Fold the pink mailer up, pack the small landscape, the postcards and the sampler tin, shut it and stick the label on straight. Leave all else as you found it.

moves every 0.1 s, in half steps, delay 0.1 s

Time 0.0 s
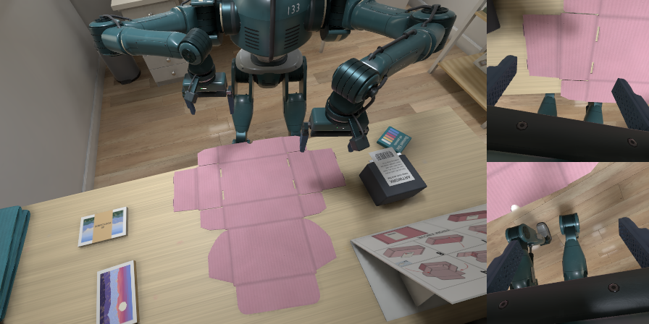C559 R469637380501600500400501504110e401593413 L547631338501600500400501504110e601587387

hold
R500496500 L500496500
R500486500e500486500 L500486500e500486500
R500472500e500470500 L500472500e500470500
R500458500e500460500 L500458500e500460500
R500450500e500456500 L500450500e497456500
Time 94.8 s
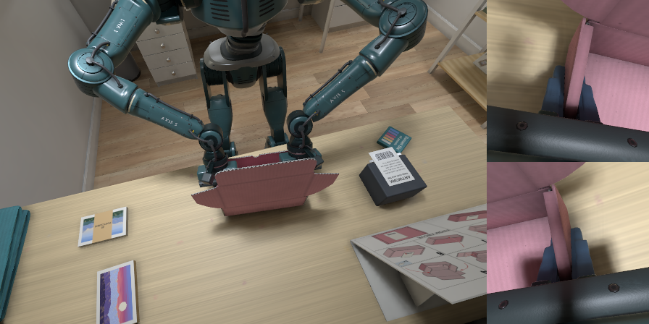C559 R476670317506585447401499488009e410585365 L535670325508584446401501487009e583581384

hold
R498500499500500500540 L498498499497500500540
R496498499502500501540 L498496499500500500540
R496494499502500501540 L501494498500500500540
R497486503502500501540 L500486503501500498540
R498452524512500502540 L497454526512500502540
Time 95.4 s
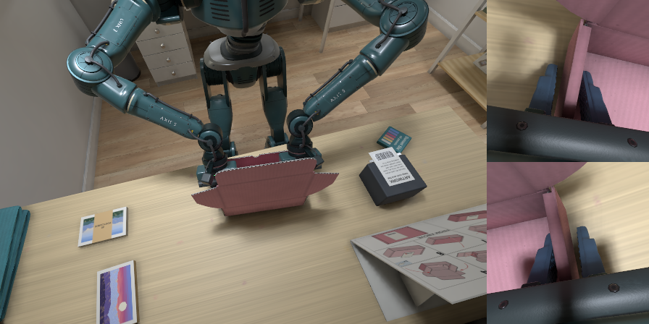C559 R475670317506585448401499488027e410584365 L535670325508584447401501487030e584580384

R492418548522500502540 L494420549520500503540
R480410553524500502540e463434514 L501408560525502504540e532428521
R467420548522502502540 L511414566526506503540e542430531
R442444530516502503540 L534428566522512502540e558444546
R418466516512502502538 L555444565517518501535e569456561
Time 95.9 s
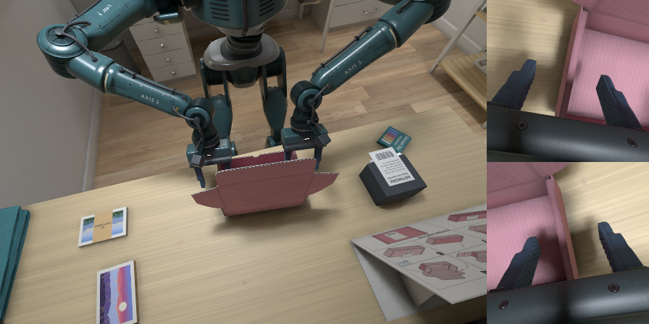C559 R471651327504592462401500488072e402571368 L535651337505592462401501489075e591566389

R397484504507504501500 L577458567514524498500
R387494494502504501500 L588466566511528499500
R382500487500504500500 L594470565511530499500
R383500483500504500500e436502564 L595470566511530499500
R385500474500506500500e450500555 L594470568510530498500e568524619
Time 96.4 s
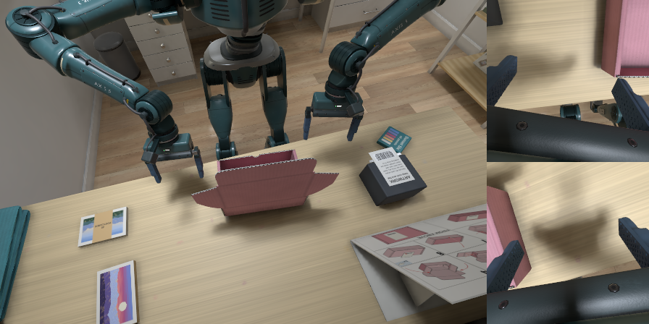C559 R444646328503594466400500490110e381570383 L555640355498596473401501511110e612559410

R388498464e464502545 L588472563510526498500
R389500457500504503500 L557484541507516498500
R391500451500504503500 L520494513503506500500
R392502446500506500500
R392504446
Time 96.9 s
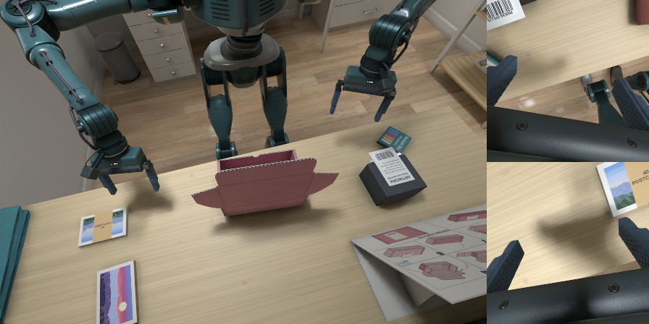C559 R414646318502594467400500494110e372571395 L571634367494598480404500529110e623564433

R399510450499504502500
R405518452500504503500
R414530457e517512475
R420542462499504502500e518514471
R428550465
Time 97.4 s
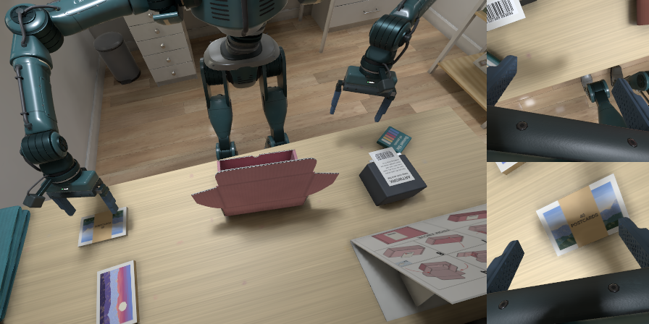C559 R388650304501594467400500498110e373574393 L571634367494598480404500529110e623564432

R437552470499502502500
R462536480
hold
R501500498
hold
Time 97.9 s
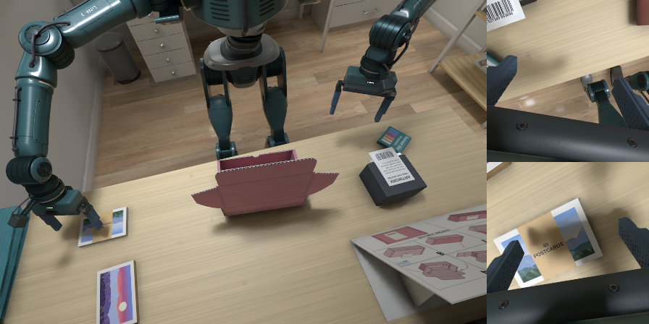C559 R375660298500594466400500499110e378580387 L571634367494598480404500529110e623563432

hold
hold
hold
R500498500
hold
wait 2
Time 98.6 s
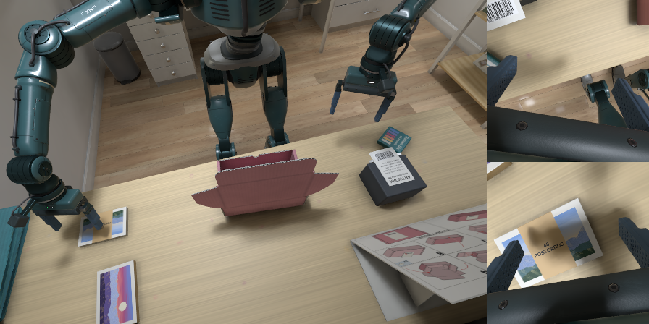C559 R375660298500594466400499499110e378580387 L571634367494598480404500529110e623563432

B500498505
B501492518
B502484536
B503478551
B504474560
B504474561
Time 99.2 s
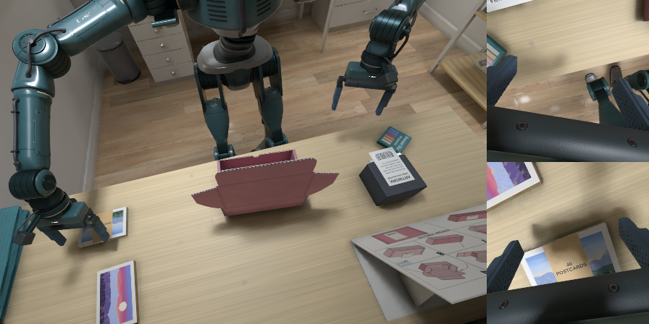C559 R385660286503594466401500490110e380580375 L574634374496598480402500520110e620563443

B503477554
B502483541
B501490523
hold
hold
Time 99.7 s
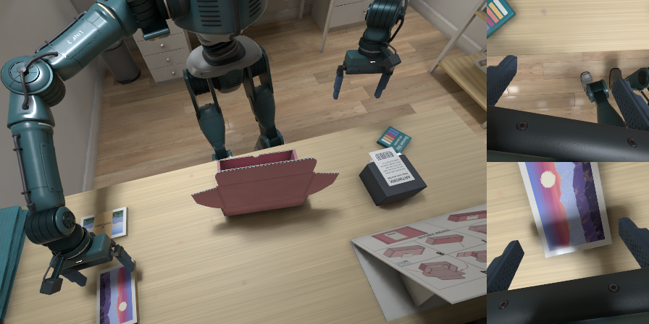C559 R406660267509594468404499473110e386580353 L577634386500598479400500503110e610564463

hold
hold
hold
R496526492500498500500
R493552487498496499500
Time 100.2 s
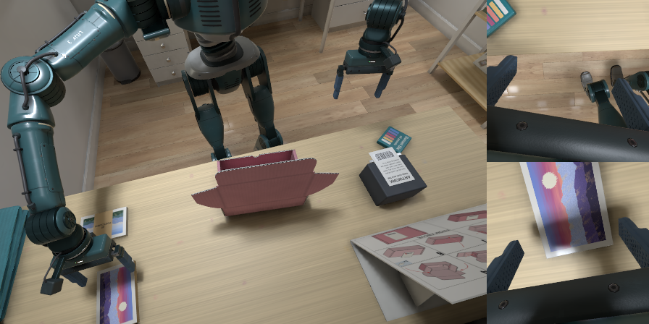C559 R406660267509594467404500473110e387581353 L577634386500598479400500503110e610563462

R496564489
R497556495500498500500
R498532499
R500510500
hold
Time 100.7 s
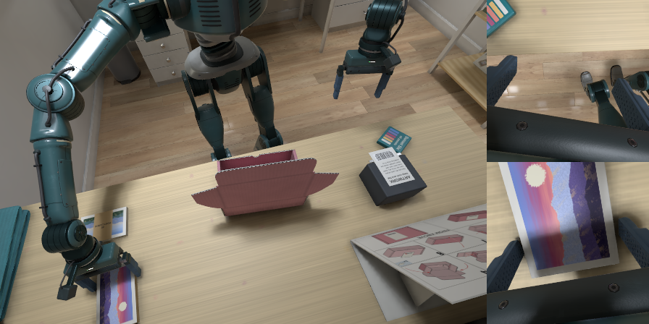C559 R405673265510594468404500471110e392589351 L577634386500598479400500503110e610563462

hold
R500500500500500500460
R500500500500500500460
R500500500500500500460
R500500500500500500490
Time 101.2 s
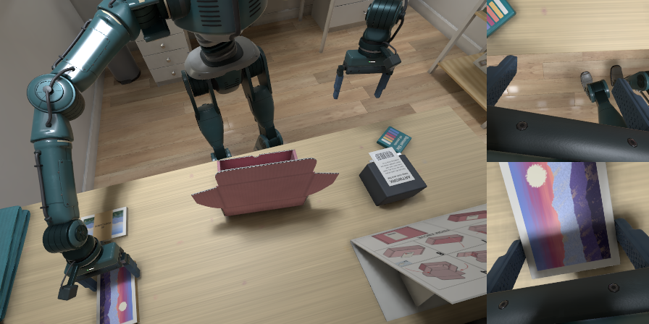C559 R405673265510594467404500471100e392589351 L577634386500598479400500503110e610563462

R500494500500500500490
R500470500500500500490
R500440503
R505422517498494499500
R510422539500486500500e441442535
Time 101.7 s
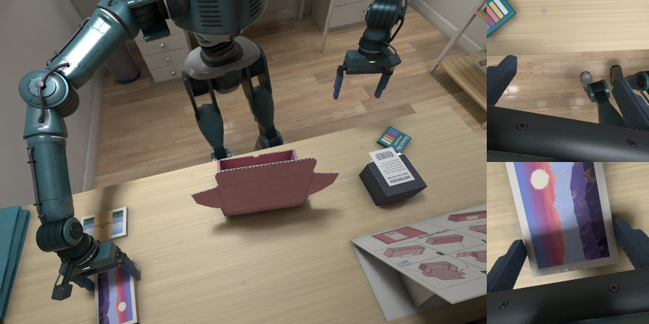C559 R405666265510594467404500471100e389585352 L577634386500598479400500503110e610563462

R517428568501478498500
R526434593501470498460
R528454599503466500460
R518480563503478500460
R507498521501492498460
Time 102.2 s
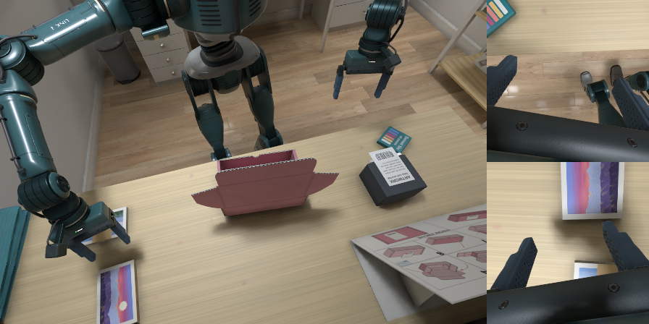C559 R410648284517594470413500451072e370574366 L577634386499598479400500503110e610563462

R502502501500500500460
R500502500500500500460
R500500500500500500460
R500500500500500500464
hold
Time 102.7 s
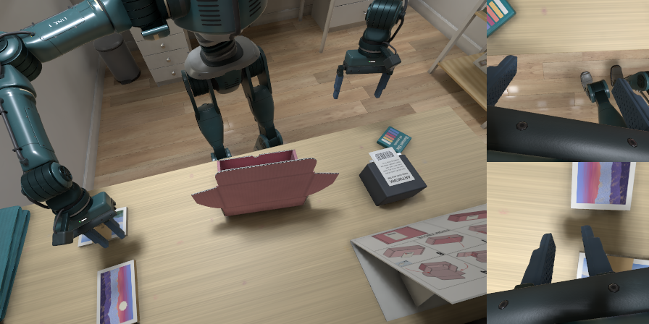C559 R411648287518594470415500448027e369574368 L577634386500598479400500503110e610563462

hold
hold
R497508485500504500540
R494518469500510500540
R493522464500512500540
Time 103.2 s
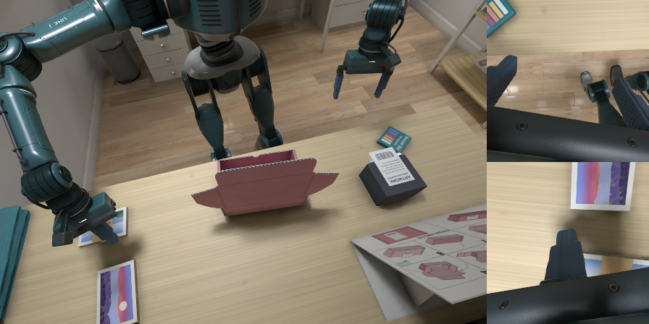C559 R411648285517594470414499449000e370574367 L577634386500598479400500503110e610563462

R493522464500510500540
R493520464500510500540
R492520465500512500540
R490520464500512500540
R492522462500510500540
